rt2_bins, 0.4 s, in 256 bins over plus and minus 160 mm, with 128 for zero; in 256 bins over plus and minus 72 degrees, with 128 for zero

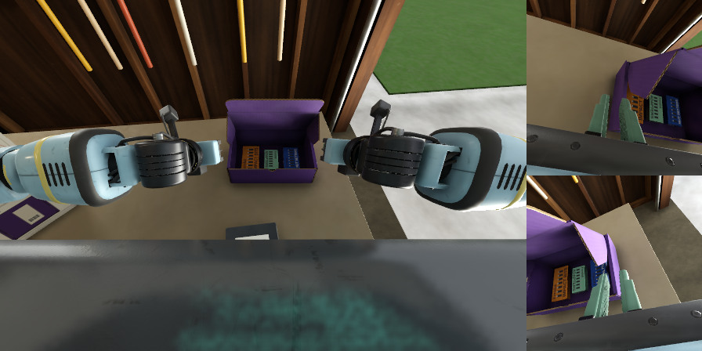R 461 -170 1018, 72 9 -69, 0 -99 -13, 16. L 477 135 998, 73 -13 -67, -3 -99 16, 16. Base. Head 0 56. Camera 123 0 1399, 56 0 -83, 0 -100 0

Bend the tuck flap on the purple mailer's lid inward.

0 113 137 165 132 158 154 217 153 157 135 108 168 112 217 128 128 128 128 128
